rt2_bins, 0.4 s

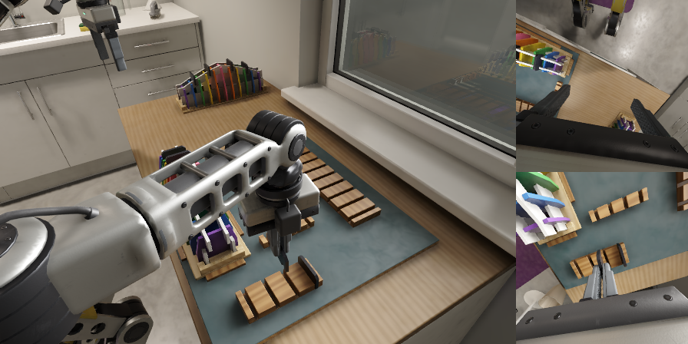R 403 -482 113, 2 0 -100, 94 -34 2, 5. L 391 104 294, 0 0 -100, 0 100 0, 110. Base. Camera 179 -728 528, 48 63 -61, 77 -64 -5

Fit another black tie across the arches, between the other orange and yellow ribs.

0 121 173 143 129 129 53 255 128 128 128 128 128 128 0 128 128 128
